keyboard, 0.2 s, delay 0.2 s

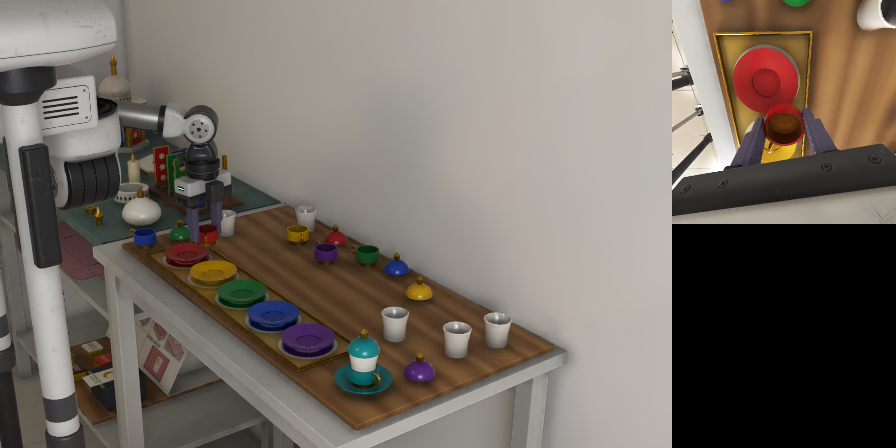R -257 714 1757, 0 100 -1, 67 0 74, 47. Base. Camera 1555, 0 37 93, 100 -1 0

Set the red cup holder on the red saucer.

> a15 f7 w6 q9 x8
